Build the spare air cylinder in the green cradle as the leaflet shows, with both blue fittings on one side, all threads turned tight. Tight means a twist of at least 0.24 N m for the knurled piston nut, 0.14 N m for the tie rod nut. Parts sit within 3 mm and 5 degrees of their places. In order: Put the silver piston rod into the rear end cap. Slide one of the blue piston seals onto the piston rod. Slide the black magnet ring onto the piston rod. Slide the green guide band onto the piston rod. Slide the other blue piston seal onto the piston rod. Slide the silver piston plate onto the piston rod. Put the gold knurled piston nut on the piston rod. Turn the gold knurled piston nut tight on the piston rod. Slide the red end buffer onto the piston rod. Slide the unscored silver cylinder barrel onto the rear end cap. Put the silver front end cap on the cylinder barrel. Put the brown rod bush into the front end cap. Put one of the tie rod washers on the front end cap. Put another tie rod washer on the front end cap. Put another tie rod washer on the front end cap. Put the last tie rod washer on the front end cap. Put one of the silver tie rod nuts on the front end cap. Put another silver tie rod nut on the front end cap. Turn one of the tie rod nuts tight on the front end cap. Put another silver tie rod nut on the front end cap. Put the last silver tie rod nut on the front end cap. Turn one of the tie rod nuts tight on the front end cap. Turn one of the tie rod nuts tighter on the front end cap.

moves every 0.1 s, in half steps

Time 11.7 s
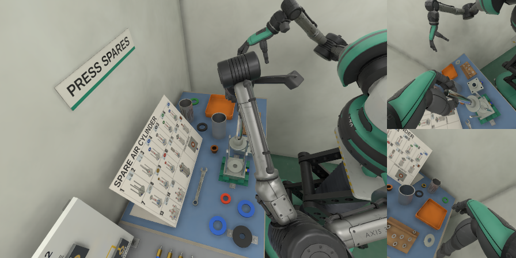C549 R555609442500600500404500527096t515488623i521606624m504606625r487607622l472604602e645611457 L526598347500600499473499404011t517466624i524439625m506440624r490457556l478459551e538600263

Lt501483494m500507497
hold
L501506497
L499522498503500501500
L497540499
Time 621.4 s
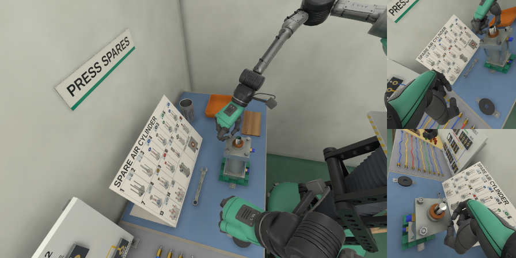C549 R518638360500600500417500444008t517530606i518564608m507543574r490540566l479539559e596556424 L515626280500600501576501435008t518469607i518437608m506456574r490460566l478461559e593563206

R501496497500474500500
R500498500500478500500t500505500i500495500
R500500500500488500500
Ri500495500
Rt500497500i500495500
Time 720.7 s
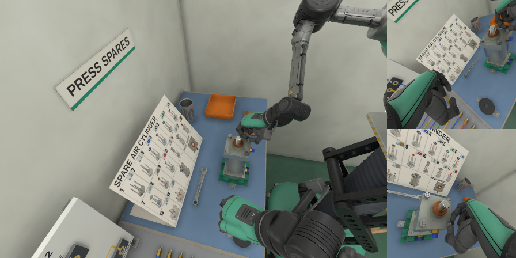C549 R535638355500600500429500570002t518534606i519558608m506544571r490540563l479540557e586555407 L515626280500600500576500435008t518469606i518436608m506457574r490460566l478461560e593564206

R503500501500520500500t502519488i503481487m500500497r500500497l500500498
R504500503499524498500t504521486i505479485m500500497r500500497l500500498
R504500503499524498500t504523484i505477483m500500497l500500498
R504500503500516500500m500500497r500501497l500501498
Rm500500497l500501498
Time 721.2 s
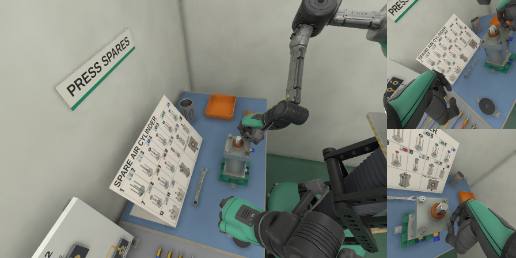C549 R535638355500600500443500582002t516534607i519558608m506544566r490540559l479540553e585557404 L515626280500600500576500435008t518469606i518436608m506457574r490460566l478461560e593564206

Rl500501498
Rm500501498r499501498
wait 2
Rt502513493i502487493
Rt500499500i500499500m500499501r501500501
Ri500501500
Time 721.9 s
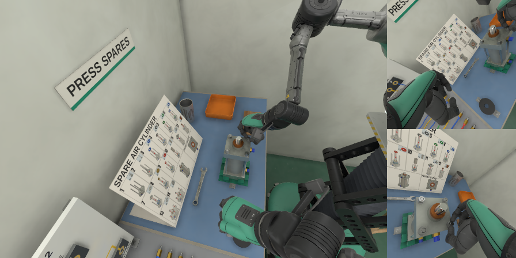C549 R535638355500600500443500582003t516534607i519558609m506544564r490542557l478541551e585557404 L515626280500600500576500435008t518469606i518436608m506457574r490460566l478461560e593564206

Rt500498500i500502500
Rt500498500i500503500
Rt500497501i500503500
Rt500497500i500503500
Rt501499499i500503499m500500504r499499502l500499501
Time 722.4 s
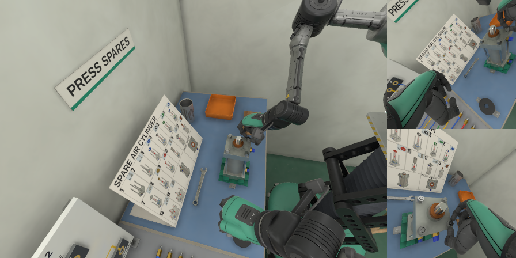C549 R535638356500600500443500582009t516530607i519562609m506544564r491542557l478541551e585557404 L515626280500600500576500435008t518469606i518436608m506457574r490460566l478461560e593564206

Ri499502499m500500506r500497503l500498505
Rm500500506r500499506l501498505
Ri499500500m500500506r500500505l500499502
Rr500500503l500500502
Rr500500502l500500502
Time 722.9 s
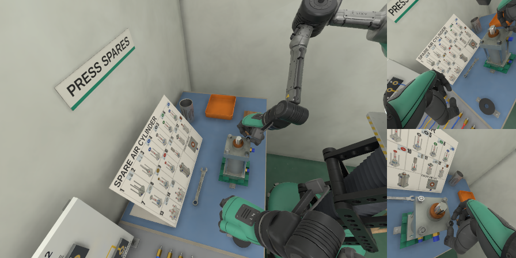C549 R535638356500600500443500582009t517530606i518564608m506543573r491540564l478539556e585557404 L515626280500600500576500435008t518469606i518436608m506457574r490460566l478461560e593564206

Rm500500501r500500502l501499502
Rl500500502
R499500498502496499500l500500502
R498500496502490499500r499500501
R498500496500490500500t501505500i501495500
hold
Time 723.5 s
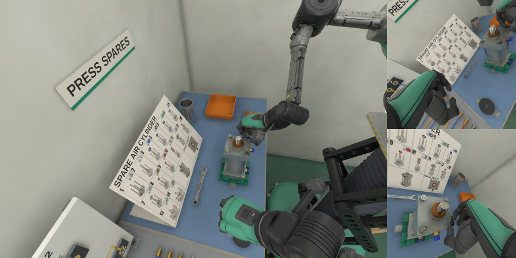C549 R535638355500600500439500579007t517531606i518563608m507543574r490540566l478539560e585557404 L515626280500600500576500435008t518469606i518436608m506457574r490460566l478461560e593564206

R500500500500498500500t500504500i500495500
Rt500497500i501495500
Rt501506496i502492495m500500499r500501499l501500499
Rt502516491i503484489m500500497r500500497l501500497
Rt502519490i503484488
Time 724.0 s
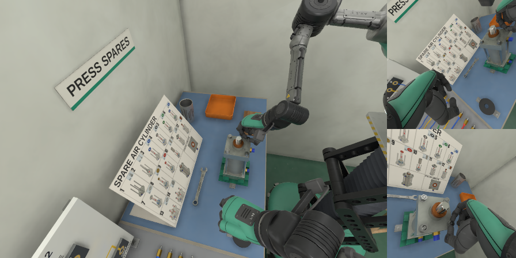C549 R535639355500600500438500579002t518534606i520558608m507543572r490540564l479539558e585557404 L515626280500600500576500435008t518469606i518436608m506457574r490460566l478461560e593564206

Rt502517491i502484489m500500497r500500497l501500497
R500498500500504500500t502518490i503483488m500500497r500500497l501501497
R503498501500508500500t503519488i504481486m500500497
R504498503500512500500t503521486i504479483m500500497r500500497l500500498
R506498504500514500500i505479483m500500497r500501497l500500498
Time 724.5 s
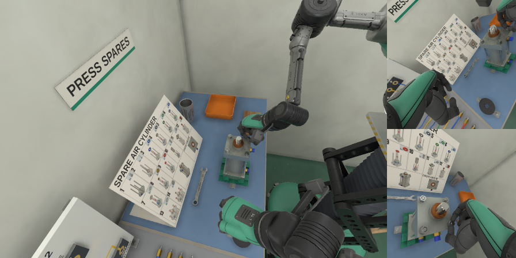C549 R535638355500600500443500582002t517535606i519558608m507543567r490540560l479540554e585557404 L515626280500600500576500435008t518469606i518436608m506457574r490460566l478461560e593564206

R506498504500512500500m500500497l500500498e498494492
Rm500500497r500501498l500501498
hold
hold
Rm500501499r500501499l500501499
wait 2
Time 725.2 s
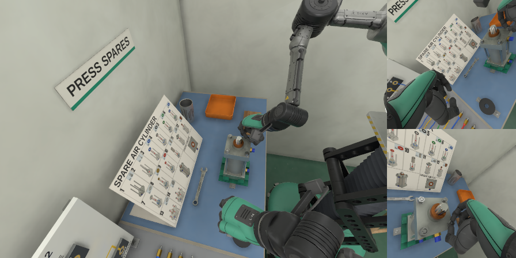C549 R535638355500600500446500584002t517535606i519559609m507544563r490542557l478541551e585556403 L515626280500600500576500435008t518469606i518436608m506457574r490460566l478461560e593563206

Rt502511494i502488492
Rt500499500i500499500m500499500r500499500
Ri500501500l500499500
Rt500498500i500502500
Rt500498500i500503500
Rt500497500i500503500
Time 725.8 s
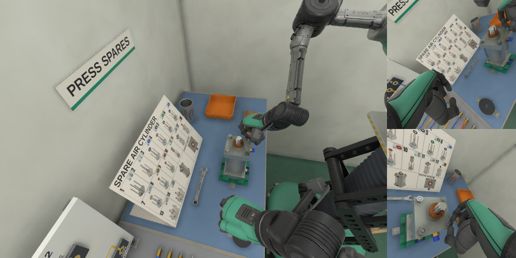C549 R536638356500600500447500585006t517532606i519561609m507543563r490541557l478541551e585556403 L515626280500600500576500435008t518469606i518436608m506457574r490460566l478461560e593563206

R500500500t500498500i500503500m500500504r500500503l501500501
Ri499502499m500500506r500499504l501499505
Rm500500506r500500507
Rm500500506
Rm500500505l500500502
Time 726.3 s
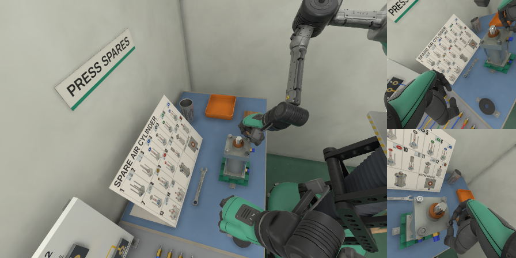C549 R536638355500600500447500585008t517530606i518564608m507543571r490540564l479540556e585556403 L515626280500600500576500435008t518469606i518436608m506457574r490460566l478461560e593563206

Rr500500502l500500502
Rr500500502
R500494500m500501501l500500502
R500486500
R500480500
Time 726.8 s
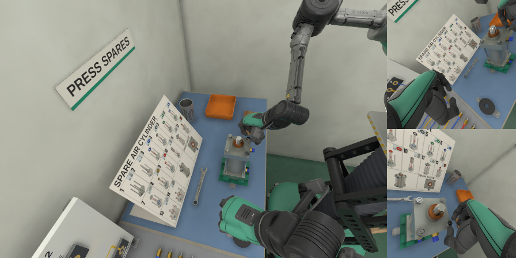C549 R536636355500600500447500585009t517530606i518564608m507544574r490540566l478539559e585556403 L515626280500600500576500435008t518469606i518436608m506457574r490460566l478461560e593563206

R500478500
R504482512500494500500
R510488533500482500500
R514490560500466500500
R521488583498450501500
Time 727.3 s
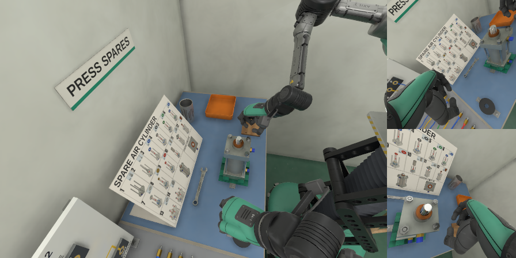C549 R538633364500600500432500573009t517530606i518564608m507544574r490540566l478539559e590552413 L515626280500600500576500435008t518469606i518436608m506457574r490460566l478461560e593563206

R528484600498440501500e590466618
R529484604500436500500e610474617
R530484601500436500500
R528482600498438501500e647526606
R529484602500438500500e656550588
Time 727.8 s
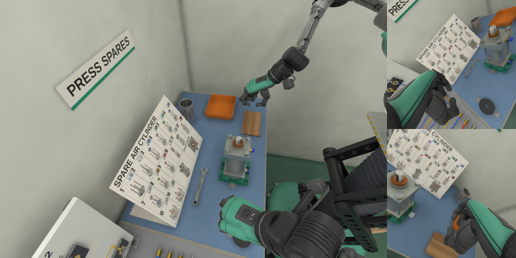C549 R547629392501600500402501522009t517530606i518564608m507544574r490540566l478539559e621550443 L515626280500600500576500435008t518469606i518436608m506457574r490460566l478461560e593564206

R527484603500438500500e646552559
R522486589500446500500e621542536
R516488568500460500500e580528516
R512496541500476500500e543518505
R504498516500490500500e519506502
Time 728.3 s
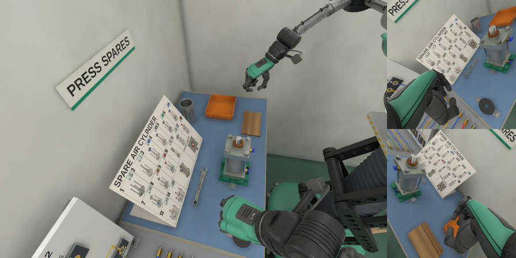C549 R552626410500600499401500485009t517530606i518564608m507544574r490540566l478539559e649559452 L515626280500600500576500435008t518469606i518436608m506457574r490460566l478461560e593564206

hold
R500500500
R501500502502500499500
hold
hold
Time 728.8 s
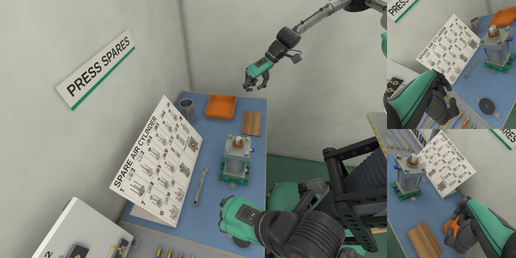C549 R552626410501600500401501484009t517530606i518564608m507544574r490540566l478539559e649559452 L515626280500600500576500435008t518469606i518436608m506457574r490460566l478461560e593564206

hold
hold
hold
hold
hold
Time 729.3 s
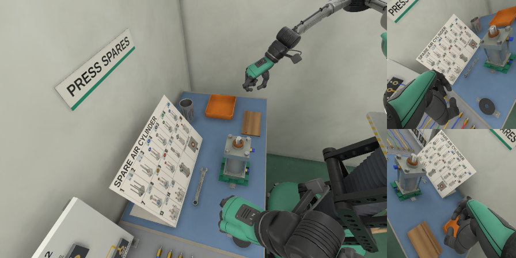C549 R552626410501600500401501484009t517530606i518564608m507544574r490540566l478539559e649559452 L515626280500600500576500435008t518469606i518436608m506457574r490460566l478461560e593564206

done
